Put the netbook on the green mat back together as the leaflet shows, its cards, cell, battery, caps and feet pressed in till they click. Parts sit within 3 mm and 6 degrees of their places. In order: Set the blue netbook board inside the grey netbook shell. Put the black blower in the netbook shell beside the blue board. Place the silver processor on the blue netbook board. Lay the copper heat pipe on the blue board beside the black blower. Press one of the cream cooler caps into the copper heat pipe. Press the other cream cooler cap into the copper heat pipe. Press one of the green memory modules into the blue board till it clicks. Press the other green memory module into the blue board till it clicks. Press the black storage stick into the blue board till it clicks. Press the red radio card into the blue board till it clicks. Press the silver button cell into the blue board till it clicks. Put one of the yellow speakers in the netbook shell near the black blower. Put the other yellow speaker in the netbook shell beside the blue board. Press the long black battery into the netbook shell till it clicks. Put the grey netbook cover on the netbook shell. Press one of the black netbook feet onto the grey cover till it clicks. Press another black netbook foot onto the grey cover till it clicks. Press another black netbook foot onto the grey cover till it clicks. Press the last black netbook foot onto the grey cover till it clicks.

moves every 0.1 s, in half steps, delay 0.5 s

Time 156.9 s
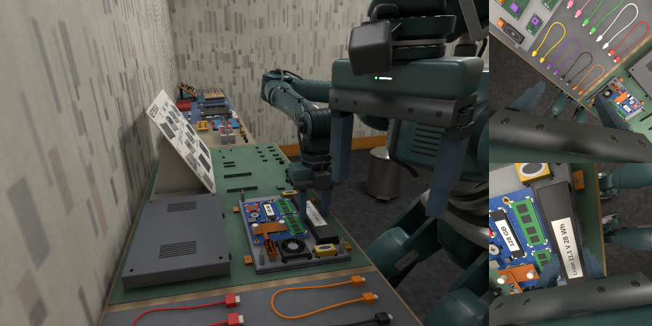C522 R538593395498600498599502517041e524530469 L539536316500600500438500578090e605501287

hold
R500502500502500499510
R500502500502500499506
R500500500499500498500
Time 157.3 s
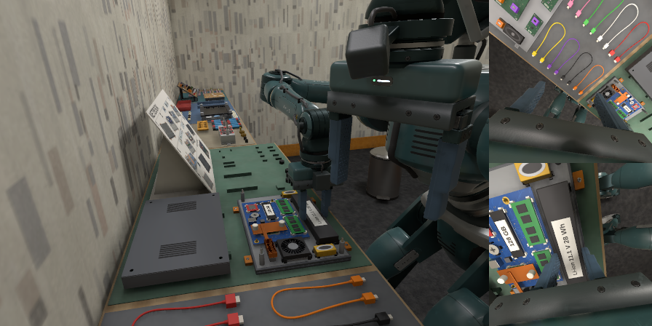C522 R538593395498600497599502517041e524530470 L538537315500600500438500578090e605502287

R500494500
R500488500
R500482500
R500480500
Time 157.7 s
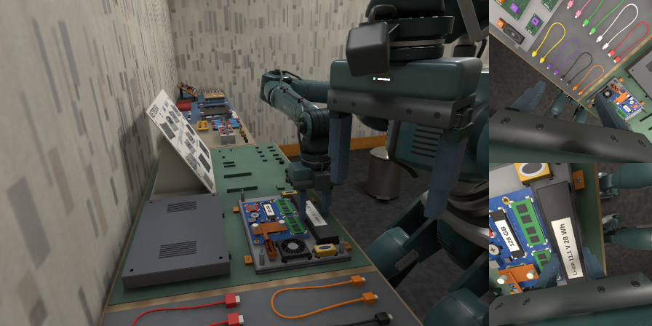C522 R538593395498600497599502517047e524530469 L538536315500600500438500578090e605501287

R500486500
hold
hold
hold
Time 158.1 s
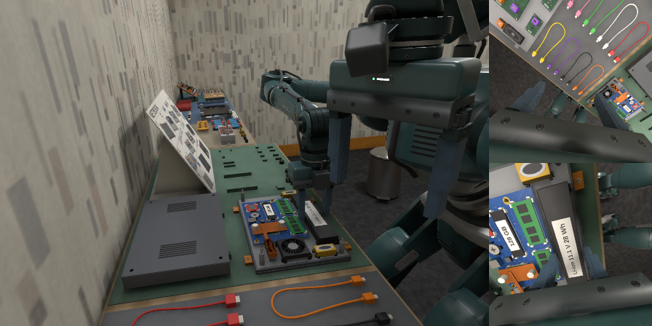C522 R538592395499600497599501517047e524529470 L538536315500600500438500578090e605501287

R492486503500500500460 L484510508500496500500
R480472510501500502460 L464520518500490500500
R451474524502500503460e506480527 L446530530500482500500
R422486539505500504463 L431536538498474501500
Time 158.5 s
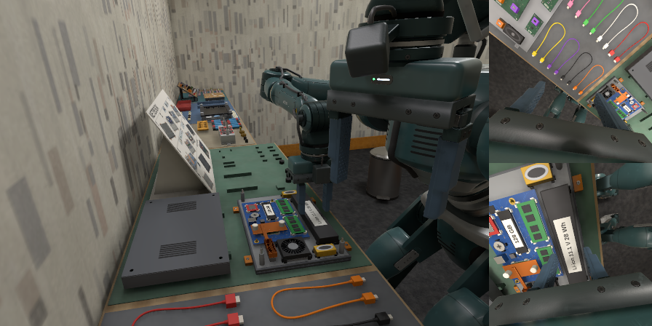C522 R538589395499600497599501517047e524528470 L538537315500600500438500578090e605501287

R405494548507500507500 L423542543498468501500
R398498552508500509500 L420544542500466500500e426498536
R396500553508498512500 L424542540501464502500e429506537
R395500554508498512500 L425542539499464503500
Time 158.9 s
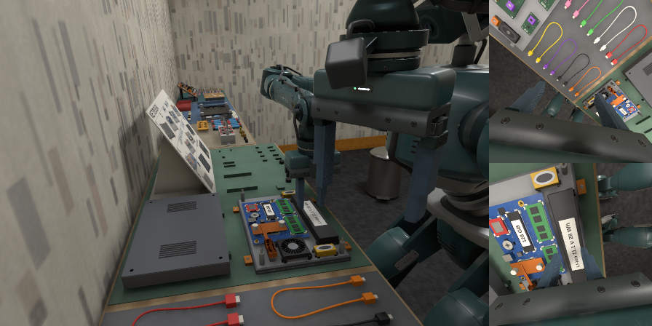C522 R535586396498600497599502517033e524527471 L533539318500600500434500575090e602500288

R395500554510500512500 L430538539499464503500
R396500553510500512500e503496512 L431536538499464503500
R399500549508500512500e503494508 L431538538499464503500
R405498548507500510500 L431538538499464503500
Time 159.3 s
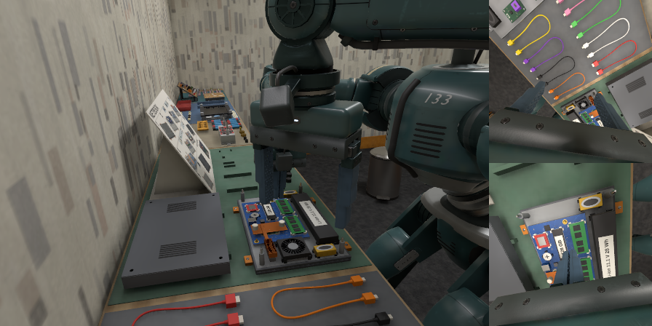C522 R515584406493600502598506517000e525525479 L518548327501600500419501558090e588498295

R421500540504500507500 L430538539501464502500
R442502528503500505500 L430540539502464503500
R469500515 L430550539499466503500e440546554
L431560538499466503500e441556555
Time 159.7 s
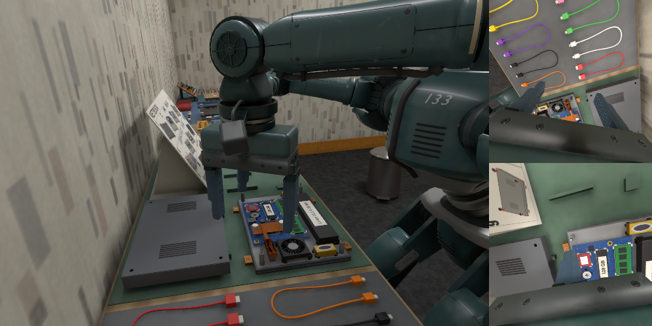C522 R493584417485598509597513518000e526526483 L503556335500600499406500535090e574499305

L441574531501468502500
L454580525499472503500
L473572513499482503500
L487558506499492503500
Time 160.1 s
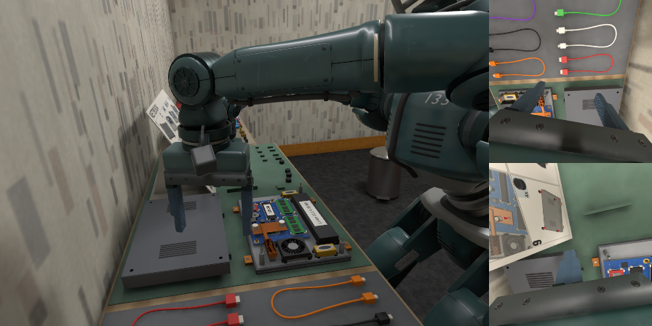C522 R478584425481597512597517519000e526526484 L489564343499600500400499509090e561503316

L497530499
L500512500500500500500
hold
hold
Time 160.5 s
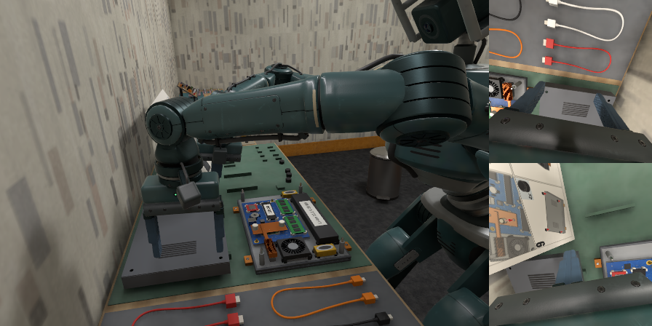C522 R478584425480597512597517519000e526526484 L477580349499600499401499487090e550515327

R501496502499498498500 L504494502499500498500
R502494503 L508488505499498498500
R502494503 L508490505
hold
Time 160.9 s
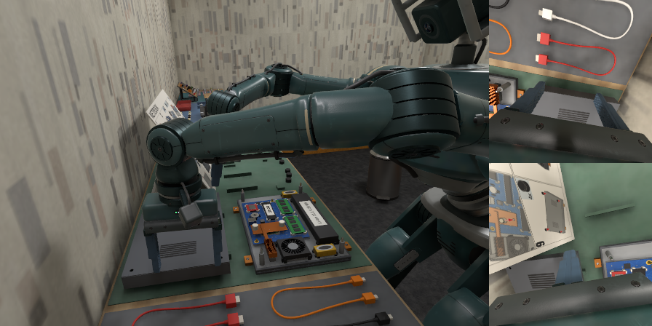C522 R478584425480597512597518519000e526526484 L476586349498600499401498485090e549519328

hold
hold
R499506506 L507514503503500498500
R498512508 L513528506504502495500
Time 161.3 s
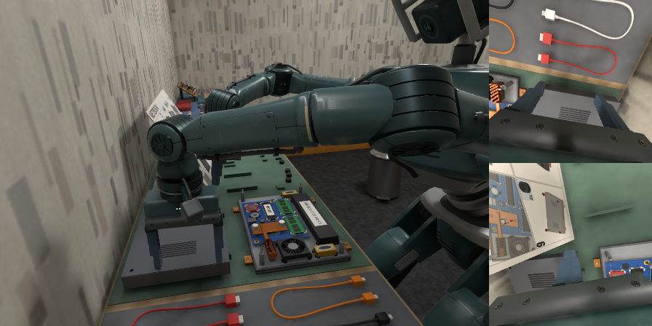C522 R478583426481597511597517519000e526526485 L477584350499600499401499484090e549518328

R498520508 L512534504
R499526503499500498500 L505530504502500499500
R501530502 L503530501
R500528500 L500528500
R499518498 L499520503
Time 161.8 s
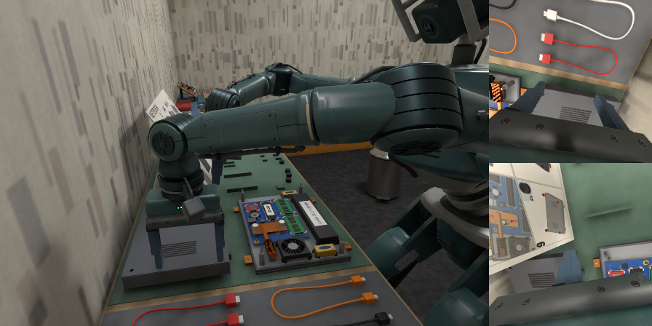C522 R478583426481597511597517519000e527526485 L478585350499600499401499484090e549518328

R499510496 L499510506
R500504493 L499504506
R502502492 L498502508
R502500489 L498500511
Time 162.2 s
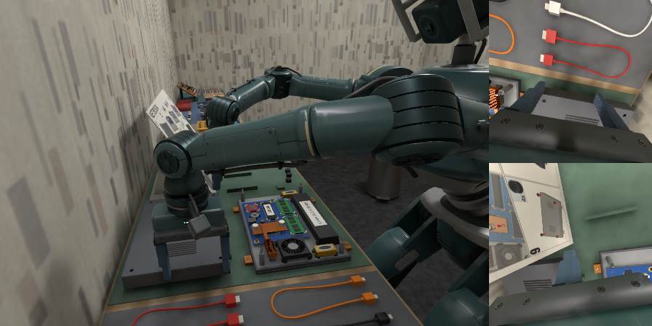C522 R478589427481598511597516519000e526529486 L480592351501600501401501485090e549521326

R503500486 L499500513
L500500514
hold
hold
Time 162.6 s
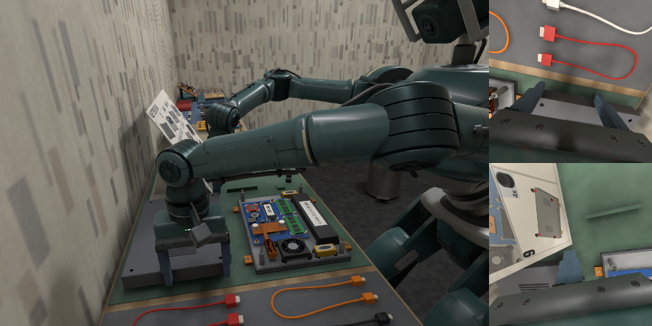C522 R478591426481598511597516519000e526530485 L480595352501600501401501485090e548523327

R503490486 L500490514
R503480486 L501480516
R506464487 L504466517
R511458488e504472499 L511458517
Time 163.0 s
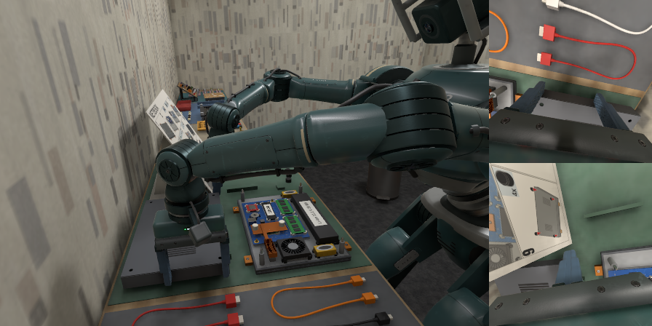C522 R478591426481597512597516519000e526530484 L479595352501600500401501484090e548523328

R530458490e508474512 L528458520
R549462494e511478524 L547464524
R565470498e512482530 L562474526
R573480498e514486532 L571482528
R577488498497498499500e513486527 L575490527
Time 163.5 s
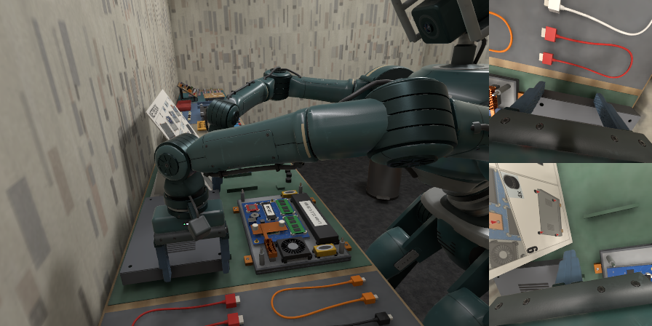C522 R478588426482597513597516519000e526529484 L480591352501600500401501485090e548521328

R578492499e513490527 L578494528504500499500
R578494499 L576496529
R578496499 L576498529
R578496499 L576496529
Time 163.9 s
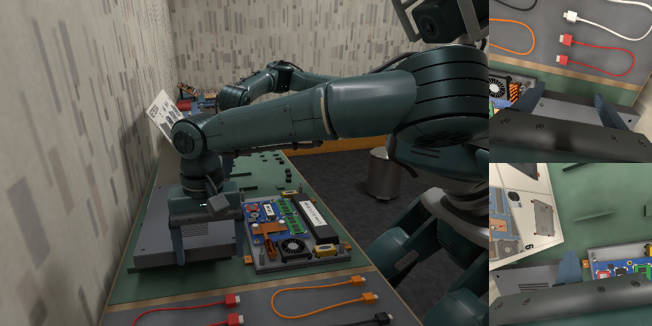C522 R487581427481597513597516519000e528524489 L488584353501600499401501485090e554513322

R580496498496498501500 L578498528e534474478
R580496498 L578496528e533474481
R578498499 L576498529e530478483
R573498498 L573498529e528482484
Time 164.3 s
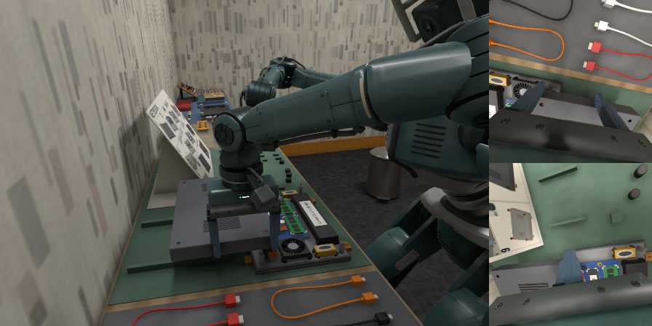C522 R502580430482597513597516519000e531522496 L503583356501600499401501485090e561506314

R567500497 L568500527e526484488
R559500495 L558500527e521488491
R548502493 L547502524e514492493
R534506490 L533506521507500500500e507496496
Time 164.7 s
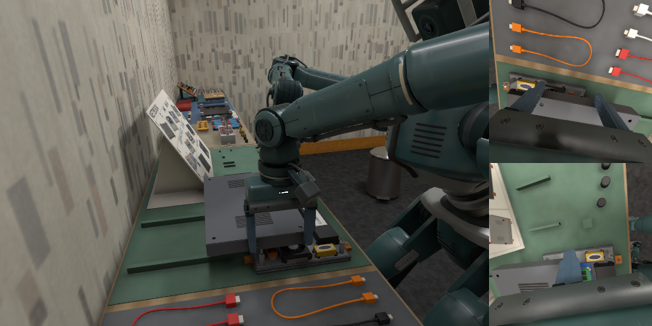C522 R518580432481597514597516519000e533521500 L519583358501600499401501485090e568501309

R521508489 L522510519
R510506486 L512506518
hold
hold
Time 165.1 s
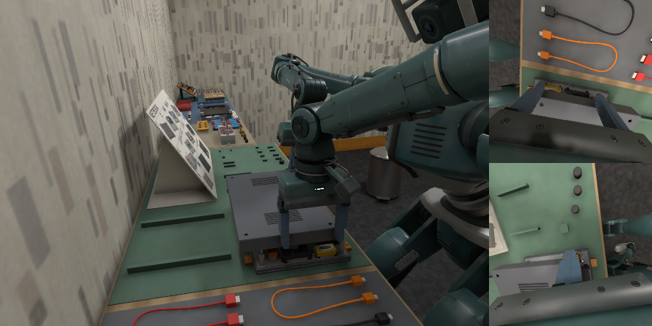C522 R532580435482597514597516519000e535520502 L533584360501600498401501485090e574498306

hold
R498502482494498502500 L502500513504498502500
R497506481493498504500 L503504512503498505500
R497514481 L502510513
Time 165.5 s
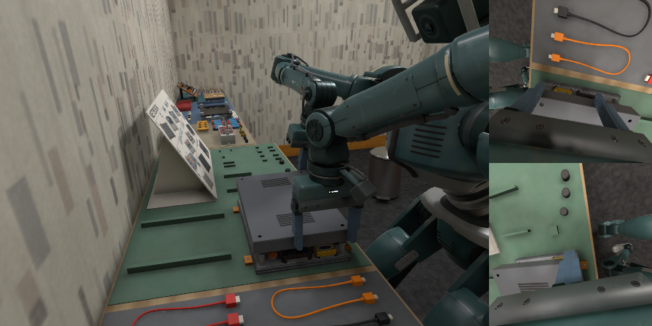C522 R537582435482597514597515519000e534521502 L538586361501600499401501486090e575498305

R498520482 L500518514
R499522484 L500522514
R499518484 L501518516
R499514484 L501514516
R499512484 L498512516
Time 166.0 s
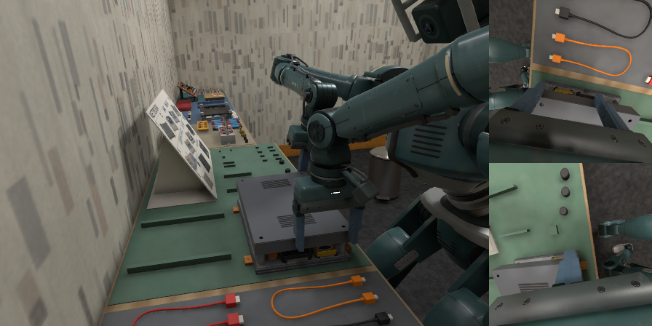C522 R537583435481597514597516519000e534521501 L538586361500600499401500485090e575498305

R499510484 L498510516
R499508484 L500508514
R499506484 L500510514
R499506484 L500508514
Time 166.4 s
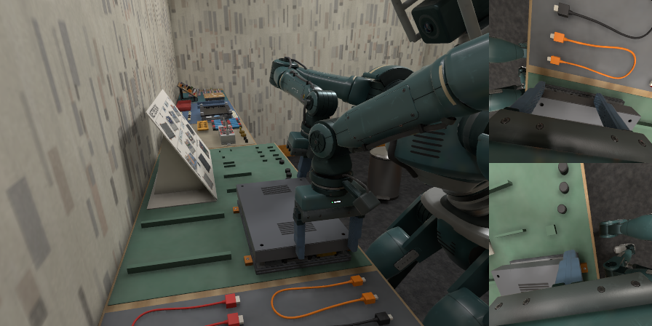C522 R537588435480597514597517519000e533523500 L539590361500600499401500484090e573499305

hold
hold
hold
R500498493494498502530 L502500506
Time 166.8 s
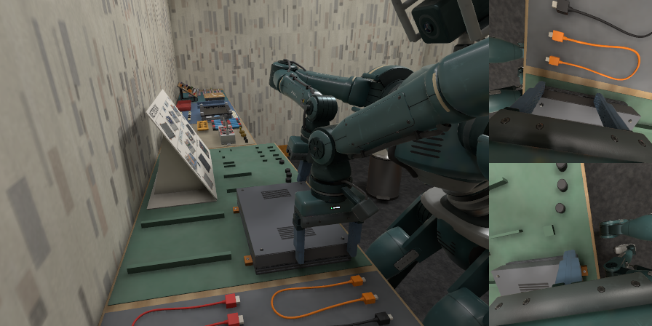C522 R537591435480597514597517519000e532525500 L538593361500600499401500484090e572500306

R498498501 L503500498
R497494507 L505496492
R496488512497500499500 L503488486
R496480512497504499500 L502470489
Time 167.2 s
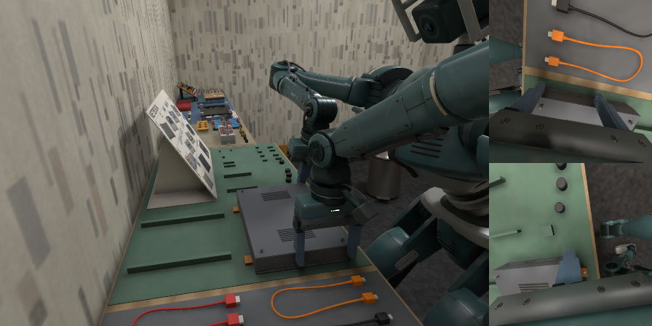C522 R537592435480597514597517519000e532526500 L538594361500600499401500484090e572501306

R498476511497512499500e514484517 L502452492
R497482514497522499500e514486517 L503430486
R496492519494532499500 L502414475
R496500519494536499500 L507410455
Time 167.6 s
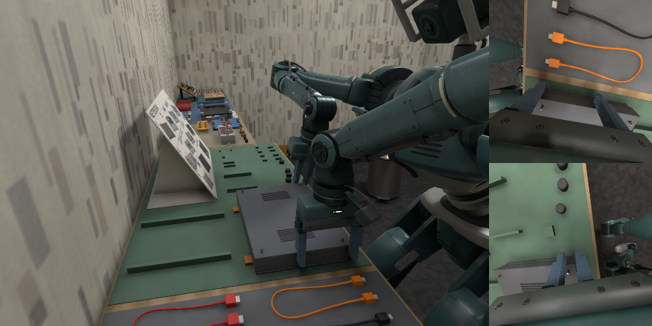C522 R536591436480597511596518520023e533526502 L539594360499600501401500485090e573501304

R495500518494538499500 L512418435
R495500515494538499500 L515438414501500497500e572536439
R497500514494538499500 L518460400e567568430
R497500514494538499500 L518478395e564574437
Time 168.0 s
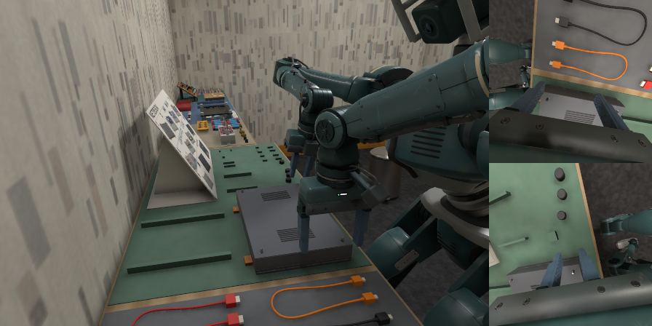C522 R535587439482598511598518509030e536523506 L539582357499600501401499485090e579498301

R497500514494538499500 L517486398e560572449
R497500514494538499500 L515490414
R497502514494538499500 L512496430
R496500512494536499500 L505498461
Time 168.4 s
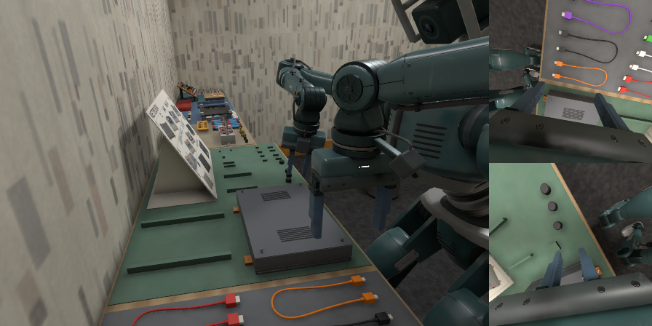C522 R534587442486598511597516481030e539525511 L542567342499600501401500485090e594500291

R496500512493536497500
R496500512493538497500 L499500498500502500500
R497502514494538499500
R499502513494538499500 L500500500500500500500
